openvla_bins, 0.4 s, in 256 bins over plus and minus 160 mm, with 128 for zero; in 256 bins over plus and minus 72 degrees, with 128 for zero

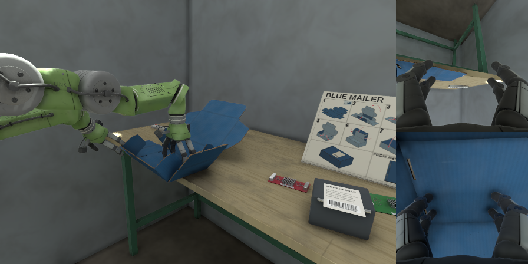R -72 108 871, 1 95 30, -64 -22 73, 110, tips 18 -63 147, 18 63 147, -18 63 147, -18 -63 147. L -366 65 973, 22 54 81, -94 -12 33, 110, tips 18 63 146, 18 -63 146, -18 -63 146, -18 63 146. Base. Camera 1165, 1 -96 -28

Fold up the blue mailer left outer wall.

128 128 128 128 128 128 219 128 128 128 128 128 128 128 128 128 128 128 128 127 164 138 149 127 119 223 128 128 128 128 128 128 128 128 128 128 128 128 128 128 128
